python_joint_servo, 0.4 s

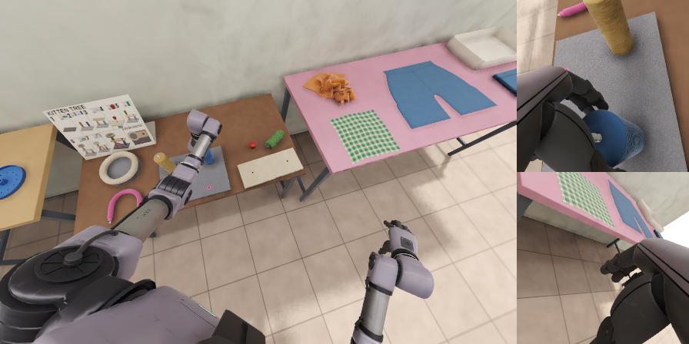R joints -8 20 112 5 -58 5, 470 -390 918, 16 -19 -97, 99 4 15, 96, tips 15 -12 123, 26 105 124, 5 106 125, -16 106 122, -40 102 103. L joints 29 20 56 6 -100 150, 492 508 845, 34 -5 -94, 88 -32 34, 70, tips 15 -4 124, 24 -89 125, 5 -90 125, -11 -40 66, -27 -37 59. Torso joints 540. Base. Head 28 67. Camera 212 28 1629, 35 19 -92, 47 -88 0
right.servo_j([-0.138, 0.350, 1.952, 0.088, -1.012, 0.088])
right.gripper.move(0.096)
right.move_thumb(0.015, -0.012, 0.123)
right.move_index(0.026, 0.105, 0.124)
right.move_middle(0.005, 0.106, 0.125)
right.move_ring(-0.016, 0.106, 0.122)
right.move_little(-0.040, 0.102, 0.103)
left.servo_j([0.514, 0.350, 0.973, 0.098, -1.744, 2.623])
left.gripper.move(0.070)
left.move_thumb(0.015, -0.004, 0.124)
left.move_index(0.024, -0.089, 0.125)
left.move_middle(0.005, -0.090, 0.125)
left.move_ring(-0.011, -0.040, 0.066)
left.move_little(-0.027, -0.037, 0.059)
torso.move(0.540)
base.move(0.000, 0.000, 0.000)
head.move(0.490, 1.163)

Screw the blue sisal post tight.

left.servo_j([0.511, 0.350, 0.974, 0.099, -1.743, 2.623])
left.gripper.move(0.064)
left.move_thumb(0.015, -0.010, 0.124)
left.move_index(0.024, -0.086, 0.125)
left.move_middle(0.005, -0.086, 0.125)
